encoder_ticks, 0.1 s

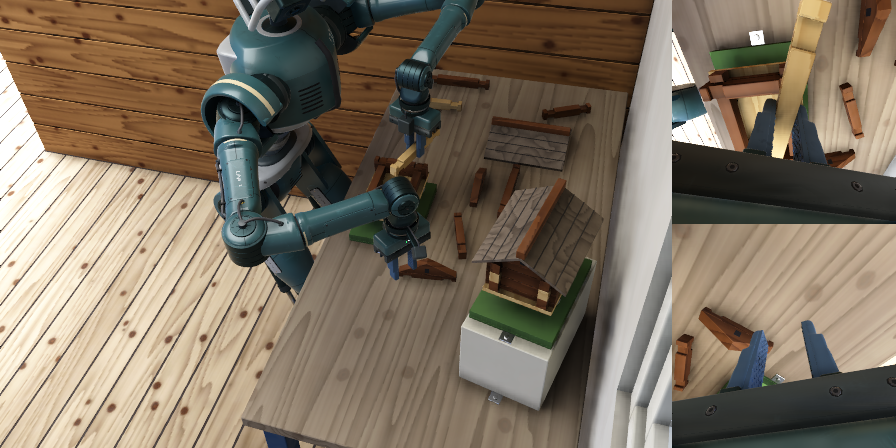R joints 74 58 -75 105 -98 93 74, 449 -278 119, 0 1 -100, -47 -88 -1, 36. L joints 103 22 -99 117 -81 81 -7, 340 30 168, 0 0 -100, 98 -18 0, 17. Torso joints 381. Base. Camera 924 -1248 1359, -38 59 -71, 88 47 -8
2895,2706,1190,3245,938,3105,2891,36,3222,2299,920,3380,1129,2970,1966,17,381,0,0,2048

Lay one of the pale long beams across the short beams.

2895,2707,1189,3246,938,3105,2891,36,3215,2229,921,3316,1129,2961,2079,0,381,0,0,2048
